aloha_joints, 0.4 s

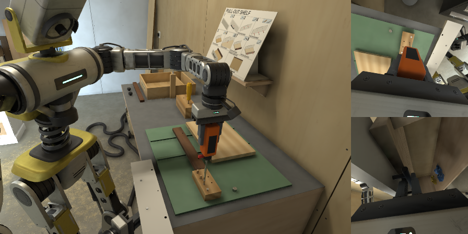R joints 43 35 -114 77 51 51 87, 353 -26 791, 36 93 -1, 0 0 -100, 11. L joints 92 25 -85 80 91 -96 4, 509 107 1047, 0 0 -100, -78 -63 0, 42. Torso joints 465. Base. Camera 615 -460 1431, -32 82 -48, 93 37 2
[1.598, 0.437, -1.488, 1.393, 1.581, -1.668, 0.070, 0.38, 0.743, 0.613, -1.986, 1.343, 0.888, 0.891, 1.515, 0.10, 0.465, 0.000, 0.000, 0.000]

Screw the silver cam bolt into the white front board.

[1.619, 0.451, -1.457, 1.520, 1.609, -1.705, 0.186, 0.29, 0.742, 0.613, -1.986, 1.343, 0.887, 0.896, 1.516, 0.00, 0.465, 0.000, 0.000, 0.000]
